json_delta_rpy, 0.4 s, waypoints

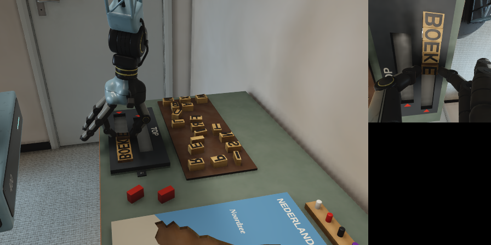R 417 305 38, -13 1 -99, -98 13 13, 36, tips 0 -31 176, 30 110 169, 0 29 178, -30 106 171. Camera 285 -516 536, 32 81 -50, 93 -37 1

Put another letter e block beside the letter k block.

{"arm": {"position": {"x": -4.2, "y": -3.3, "z": -3.9}, "rotation": {"roll": -0.9, "pitch": -5.8, "yaw": 0.1}, "grip": 0.14, "thumb": {"thumb_x": 0.0, "thumb_y": 3.6, "thumb_z": -0.7}, "index": {"index_x": 0.0, "index_y": 4.2, "index_z": -3.2}, "middle": {"middle_x": 0.0, "middle_y": -5.7, "middle_z": -1.3}, "ring": {"ring_x": 0.0, "ring_y": 0.2, "ring_z": -0.7}}}
